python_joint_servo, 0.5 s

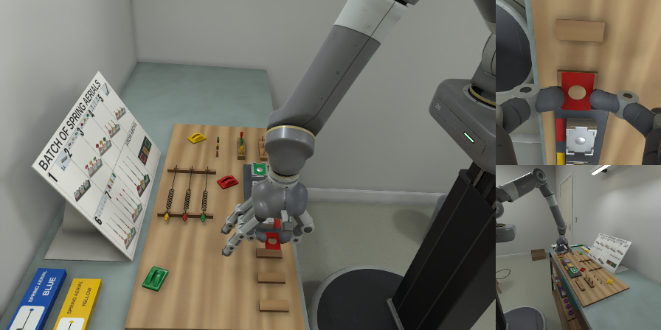R joints -24 50 -11 111 17 24 -8, 533 118 74, 0 0 -100, 100 -6 0, 26, tips 0 -27 158, 30 99 175, 0 22 160, -30 102 173. Torso joints 917. Base. Camera 686 674 708, -12 -79 -60, -99 9 8
arm.servo_j([-0.411, 0.865, -0.192, 1.945, 0.303, 0.425, -0.148])
arm.gripper.move(0.026)
arm.move_thumb(0.000, -0.027, 0.158)
arm.move_index(0.030, 0.099, 0.175)
arm.move_middle(0.000, 0.022, 0.160)
arm.move_ring(-0.030, 0.102, 0.173)
torso.move(0.917)
base.move(0.000, 0.000, 0.000)

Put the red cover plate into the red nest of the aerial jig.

arm.servo_j([-0.180, 0.857, -0.156, 1.977, 0.264, 0.387, -0.305])
arm.gripper.move(0.012)
arm.move_thumb(0.000, -0.022, 0.156)
arm.move_index(0.030, 0.097, 0.176)
arm.move_middle(0.000, 0.015, 0.157)
arm.move_ring(-0.030, 0.095, 0.176)
